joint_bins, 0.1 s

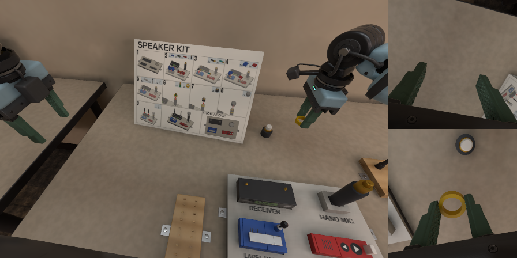R joints 120 41 -85 82 -91 95 -47, 594 -267 132, 0 0 -100, 100 -3 0, 34. L joints 133 73 -85 120 102 -103 -42, 415 360 212, 0 0 -100, 100 0 0, 69. Torso joints 362. Base. Camera 208 10 481, 66 9 -75, 13 -99 0

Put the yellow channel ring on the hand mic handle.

130 142 131 150 132 132 136 0 128 128 128 128 128 128 128 160 128 128 128 128
